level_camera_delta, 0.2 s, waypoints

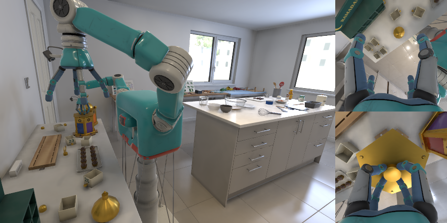R -667 398 1302, -1 100 1, 74 0 67, 33, tips 0 -22 123, 25 0 123, 0 25 123, -22 0 123. L -246 93 471, 0 100 0, -55 0 83, 126, tips 0 73 123, 73 0 123, 0 -73 123, -73 0 123. Base. Camera 577, 1 27 96, 100 -4 0

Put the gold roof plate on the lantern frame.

R500504500500500500485t501522488i467502480m504467481r528502483 L500500500 B500500500
